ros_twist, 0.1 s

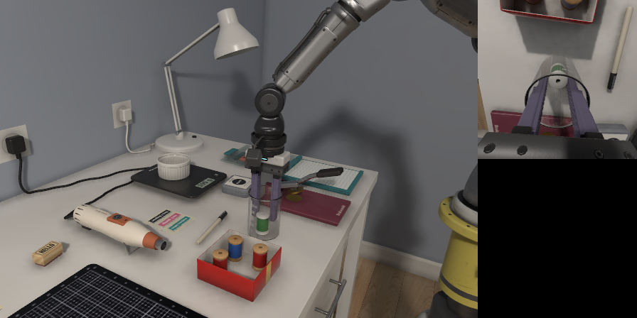R 402 139 49, 0 0 -100, 100 3 0, 29. Camera 125 757 432, 45 -81 -37, -87 -49 3

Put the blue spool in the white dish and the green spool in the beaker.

twist: {linear: {x: -0.001, y: 0.000, z: 0.106}, angular: {x: 0.00, y: 0.00, z: 0.00}}
gripper: {position: 0.029}
